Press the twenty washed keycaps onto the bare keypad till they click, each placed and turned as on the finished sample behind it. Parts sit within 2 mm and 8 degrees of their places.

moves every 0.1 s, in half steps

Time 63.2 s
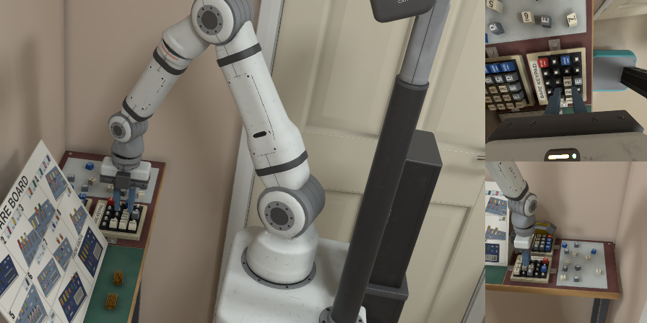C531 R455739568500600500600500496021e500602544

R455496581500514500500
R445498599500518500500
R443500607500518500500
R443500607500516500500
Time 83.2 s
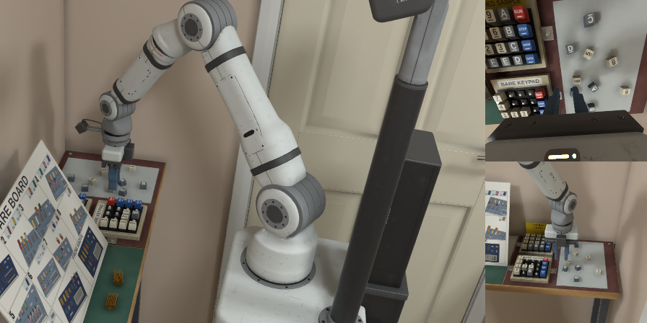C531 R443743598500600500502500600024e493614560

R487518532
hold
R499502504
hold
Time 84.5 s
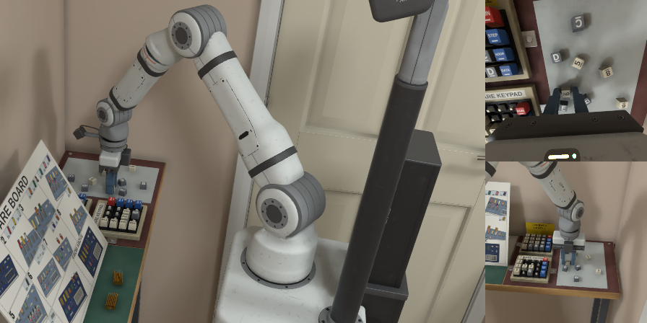C531 R442750602500600500502500600024e489619565

hold
hold
hold
hold
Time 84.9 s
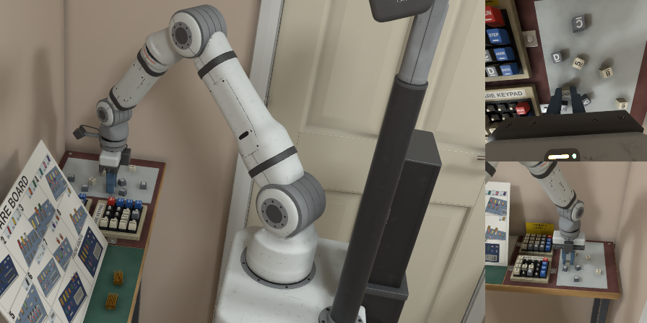C531 R442749602500600500501500600017e489619565

hold
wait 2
R501482498
R501462498500498500500
R503452490500486500500
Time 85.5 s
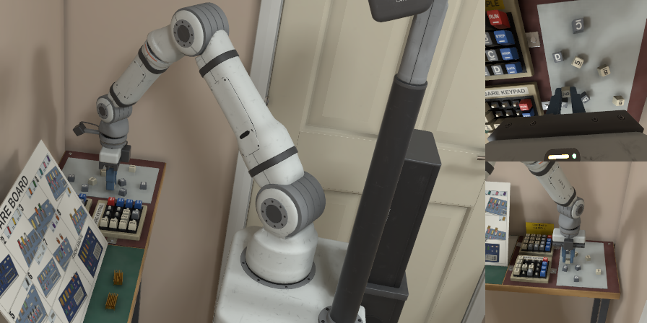C531 R442745602500600500501500600017e491617563

R504454478498470499500
R504468457500442500500
R506484441500418500500
R508494434500408500500
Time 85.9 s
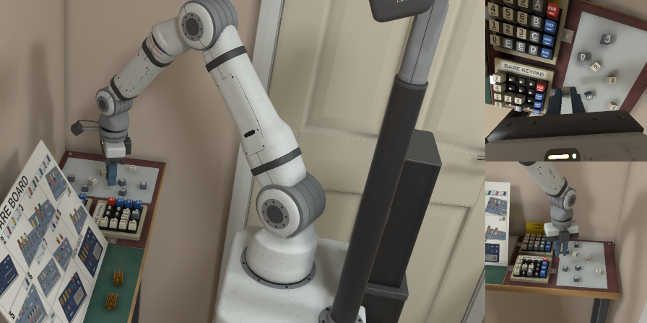C531 R443739593500600500460500592017e494611557

R508498434500408500500
R508500434500408500500
R508500436500408500500
R507500440500414500500
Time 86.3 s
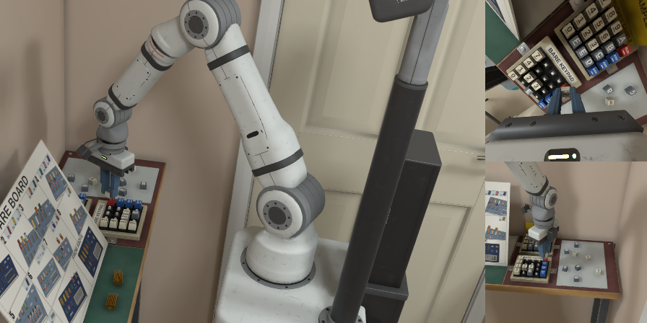C531 R444738579500600500410500544017e495607549

R506502448500424500500
R504506464500446500500
R502510478498468499500
R503508490498486499500
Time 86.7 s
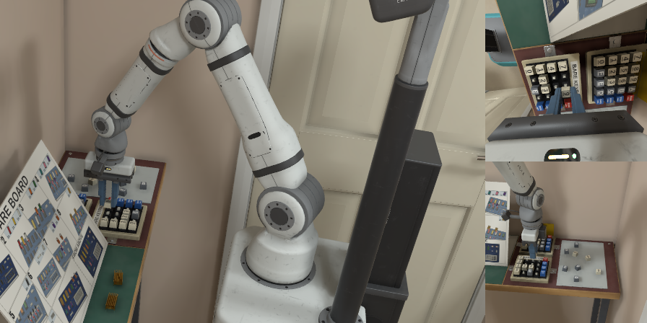C531 R445740570500600500400500503017e495606546

R501502496500496500500
hold
hold
R499510502500502500500
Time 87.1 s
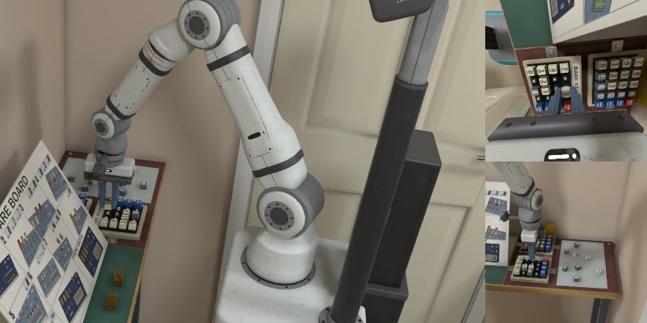C531 R445740570500600500400500501017e495606545

R500518500500504500500
R500518500500504500500
R500514500
R502514501
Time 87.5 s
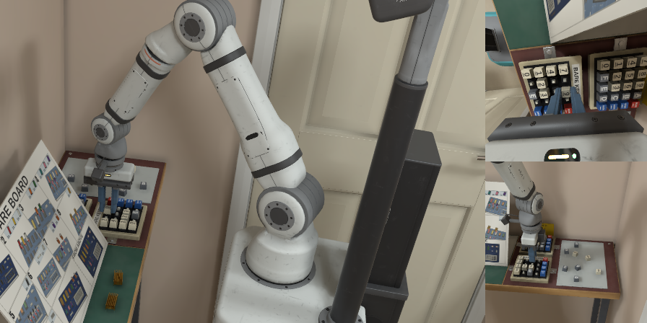C531 R445744570500600500400500504017e493608547

R500516500
R500514500
hold
R500506500
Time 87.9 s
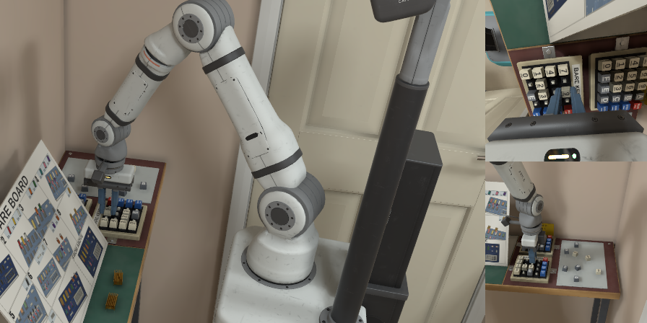C531 R445745570500600500400500504017e492608547

R501498498
hold
R500496500
hold
hold
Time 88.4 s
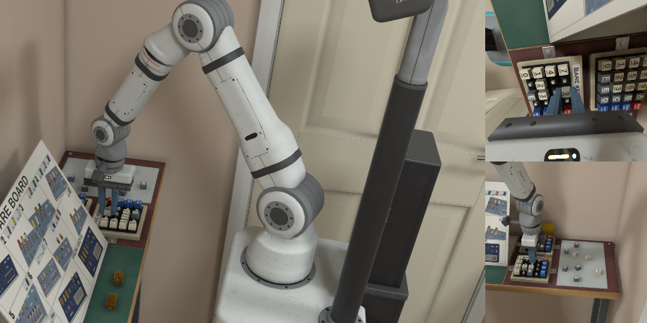C531 R445745570500600500400500504017e492608547

R500496500500500500510
R500496500500500500504
hold
R502498499
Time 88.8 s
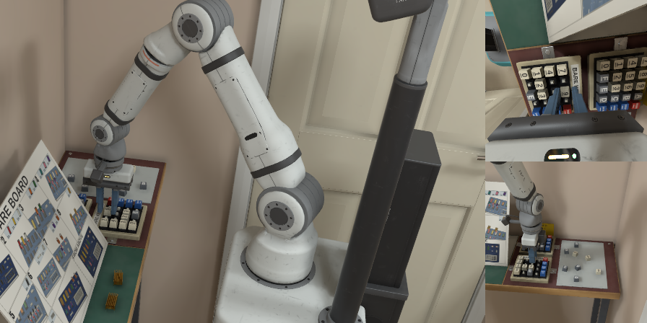C531 R445744570500600500400500504021e492608547

R504490499
R502476501
R502470509500506500503
R501476525500516500500
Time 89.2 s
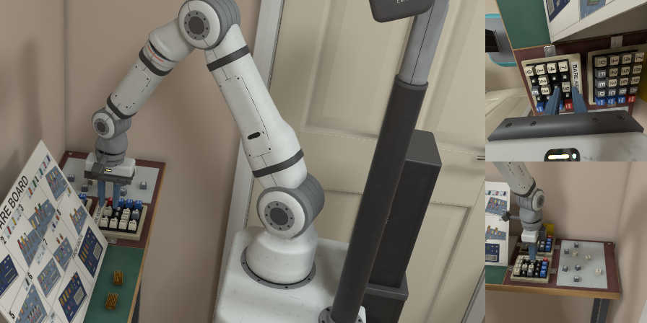C531 R446739571500600500400500507024e495606546

R502486552500534500500
R503496586500554500500
R506500605500566500500
R506500612500568500500
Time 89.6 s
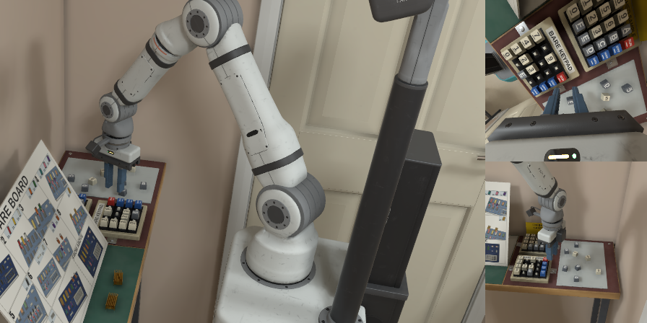C531 R446738590500600500412500547024e496608554

R506508605500566500500
R505526595500560500500
R504532576501548498500
R502528551502532499500
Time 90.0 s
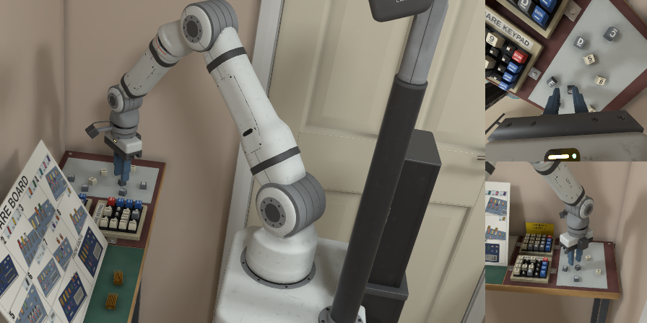C531 R447743609501600499438501578024e495616566

R501516525502516501500
R502506509
hold
hold
hold
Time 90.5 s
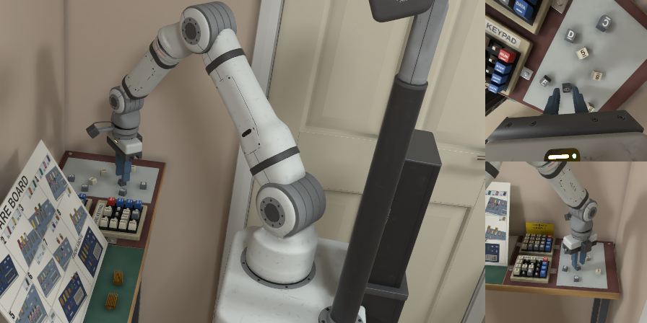C531 R447745611500600500441500581024e494618568

hold
R500510500
R500520500
R500522500500502500500
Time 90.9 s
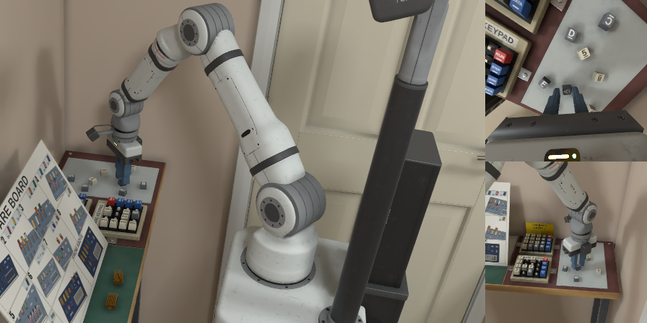C531 R447748611500600500441500581024e493619569

R500516500
R500508500
R500504500
hold
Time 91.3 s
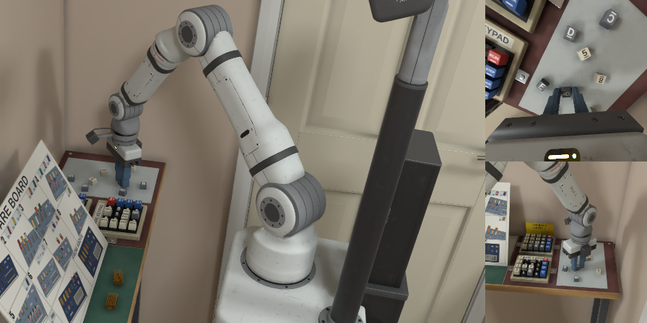C531 R447750611500600500442500581024e492620570

R500500500500500500476
hold
hold
hold
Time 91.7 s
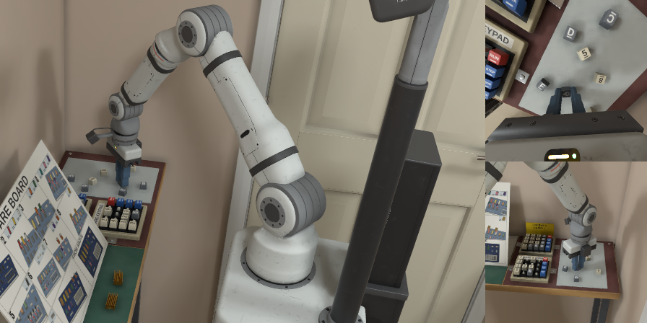C531 R447749611500600500442500581017e492620570

hold
hold
R500482500
R501462498500502500500
R500452492500512500500
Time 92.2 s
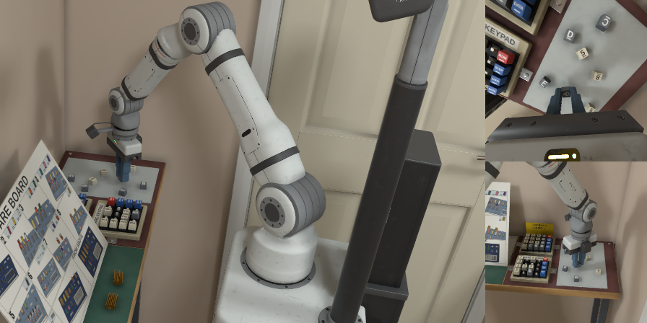C531 R447744611500600500443500582017e494618569

R499454483500528500500
R498468468500556500500
R498484454500580500500
R498494449498590499500
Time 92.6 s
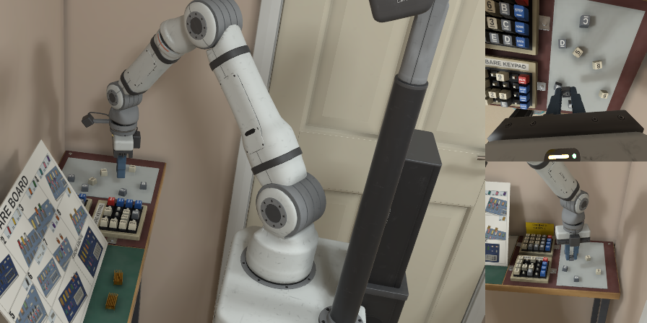C531 R447738603500600500487500599017e496612563

R498498449498590499500
R498500449500590500500
R498500449500590500500
R498500449500592500500
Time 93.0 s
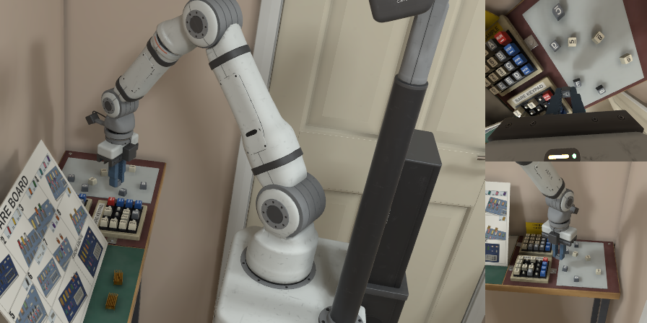C531 R446738592500600500552499585017e496610557

R498500449498592499500
R498500449498590501500
R497500451499590502500
R498500454500584500500
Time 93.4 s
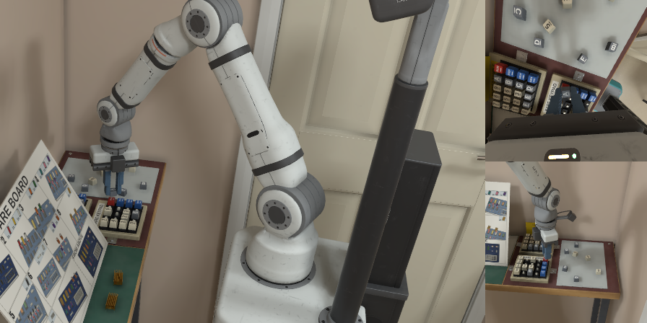C531 R446738581500600500594500533017e496607551

R497500460500572500500
R498506470500552500500
R499510483498532499500
R500508492498516499500
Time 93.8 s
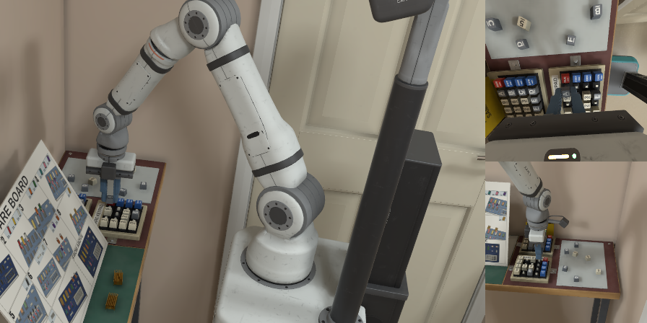C531 R445740576500600500600500499017e495607548

hold
hold
hold
R501510502500498500500
R502518501500496500500
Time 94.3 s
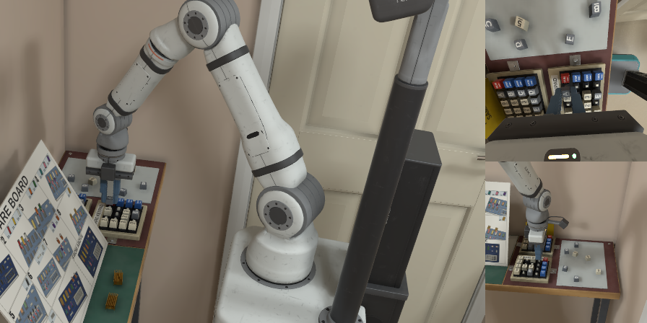C531 R445741576500600500600500499017e494607549

R500518500
R500514500
R500514500
R500516500
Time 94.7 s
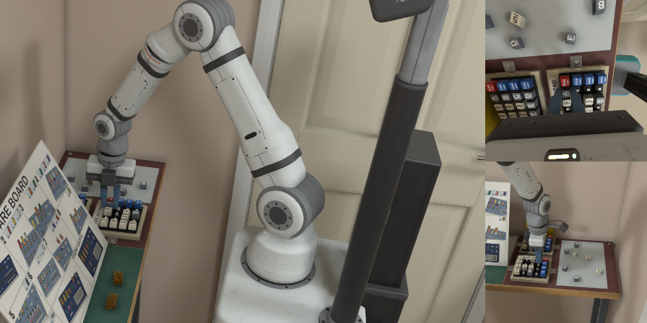C531 R445744576500600500600500500017e492609550

R500514500
hold
R500506500
R500498500500500500500
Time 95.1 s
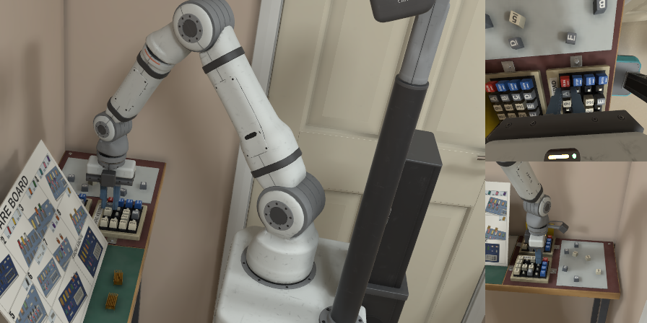C531 R445745576500600500600500500017e492609550

hold
R500496500
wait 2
R500496500500500500510
R500496500500500500504
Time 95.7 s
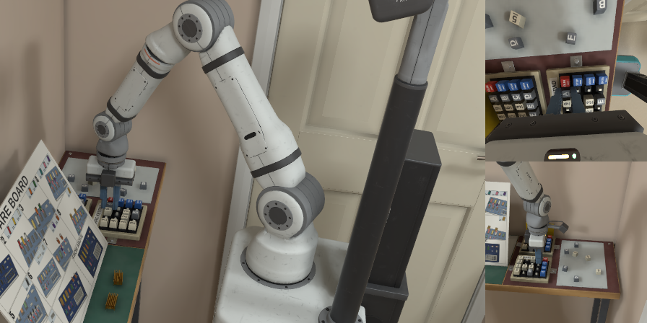C531 R445745576500600500600500500017e492609550

hold
hold
R504490501
R502476501
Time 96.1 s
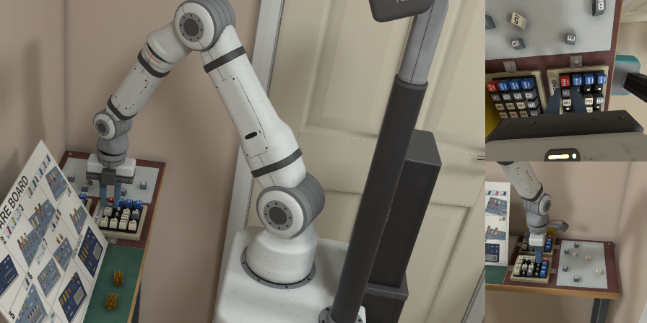C531 R445743576500600500600500500021e493609550

R494470507500500500503
R482474520500498500500
R463486544500492500500
R441496571500488500500
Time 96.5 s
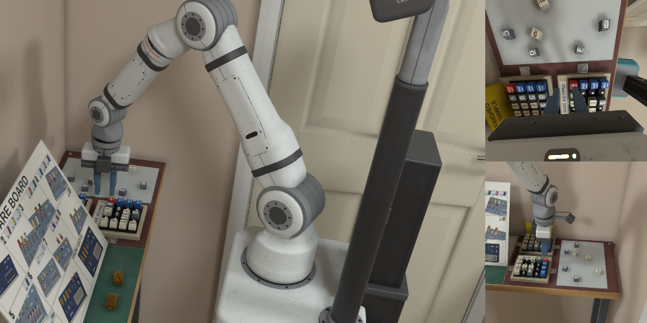C531 R440738583500600500600500504024e493608551

R429508582500486500500
R432526579500486500500
R447532562500488500500
R465528542502492501500
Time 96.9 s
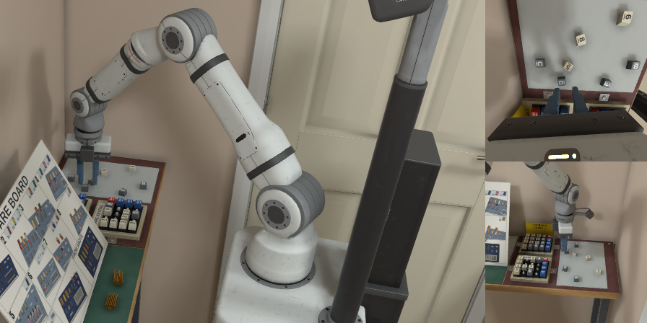C531 R426743598501600499599499513024e485620560

R481516522
R494506507
R498500501
R500500500499500502500
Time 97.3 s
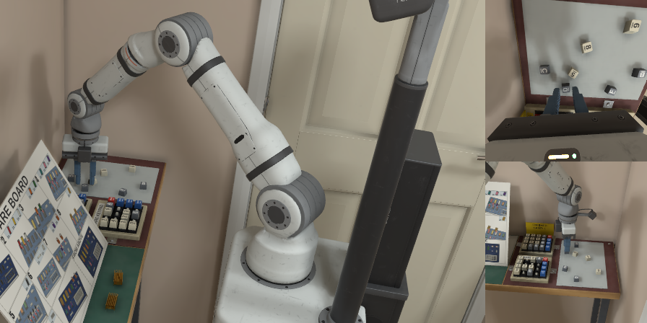C531 R425745600500600500599500514024e483623562

R500500500
hold
R500504500
R500516500
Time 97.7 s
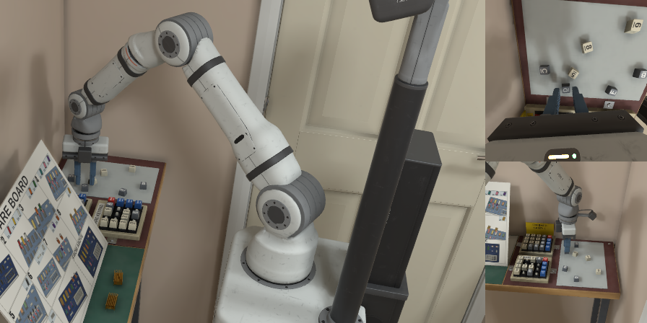C531 R425746600500600500599500514024e483623562

R500522500500498500500
R500520500
R501512498
R500506500
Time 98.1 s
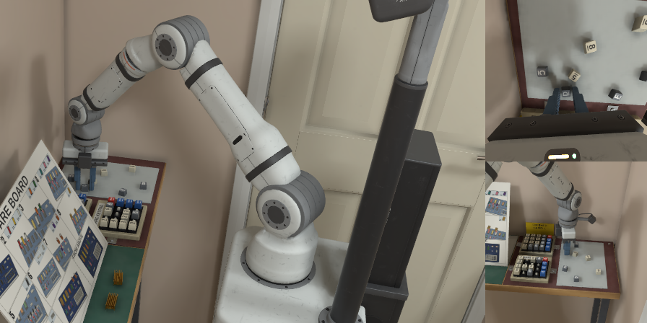C531 R425750600500600500599500515024e481626563

hold
hold
R500498500500500500476
hold
hold
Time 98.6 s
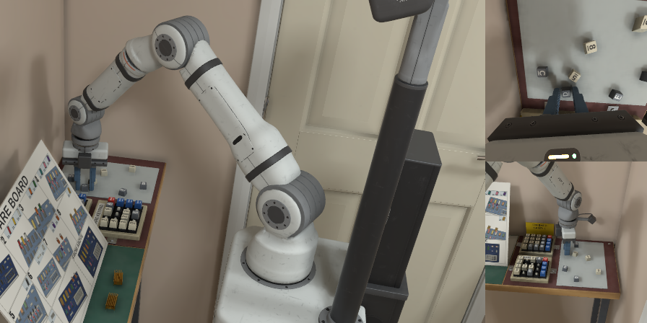C531 R425750600500600500599500515020e481626563

hold
hold
hold
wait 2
R500482500
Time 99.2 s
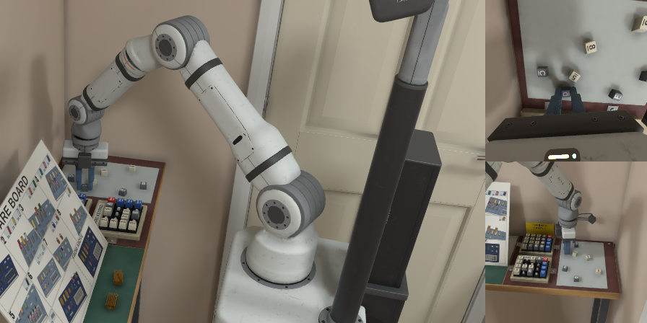C531 R425749600500600500599500515017e481626563

R503462497
R518450488500502500500
R535450479500504500500
R563468460500508500500
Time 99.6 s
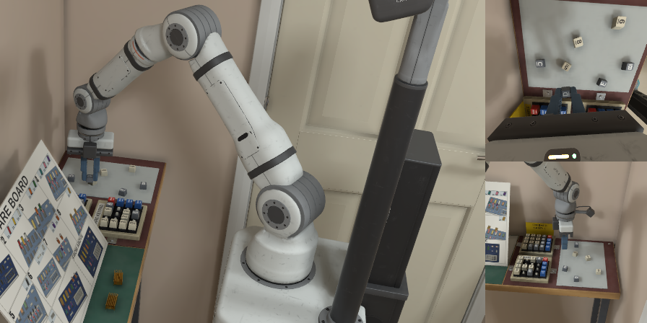C531 R430739596499600500599501513017e486618560

R588488444501512498500
R599496436501512498500
R599498434498512499500
R591500440498512499500
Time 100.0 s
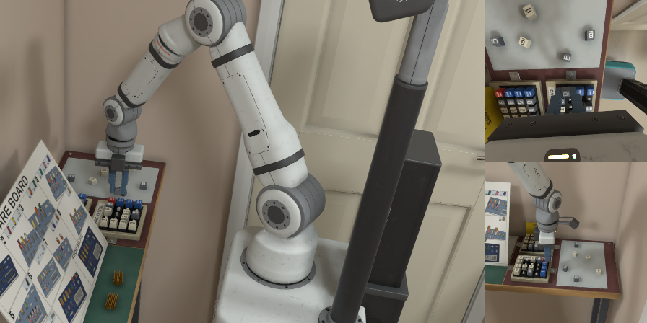C531 R451738583499600500600501504017e498606552

R579502449498510499500
R556506462501506498500
R536510477501504498500
R515508490
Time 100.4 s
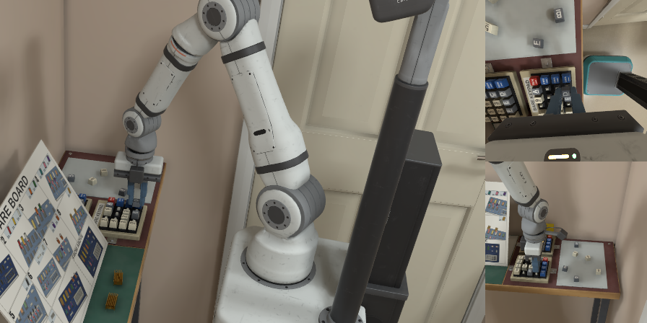C531 R462740575500600500600500499017e503602548

hold
hold
hold
R500508500
R500518500500498500500
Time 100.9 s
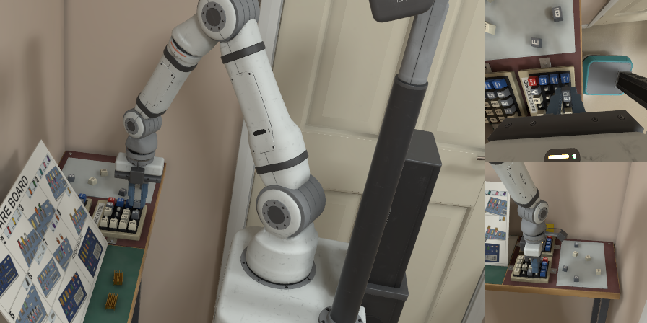C531 R462741575500600500600500499017e503602549

R500518500
R500514500
R502514501
R500516500
